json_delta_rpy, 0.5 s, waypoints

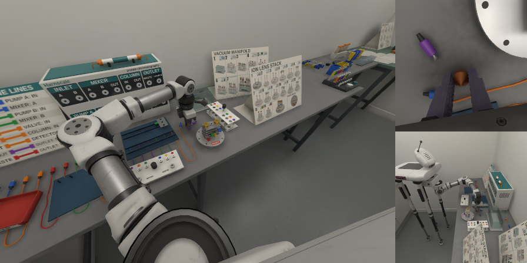R 749 -107 31, 0 -1 -100, -99 -15 0, 21. Base. Camera 248 -21 505, 67 -18 -71, -26 -96 0

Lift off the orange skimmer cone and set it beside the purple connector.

{"arm": {"position": {"x": 0.2, "y": 0.1, "z": -16.6}, "rotation": {"roll": -0.6, "pitch": 0.1, "yaw": 0.0}, "grip": 0.29}}
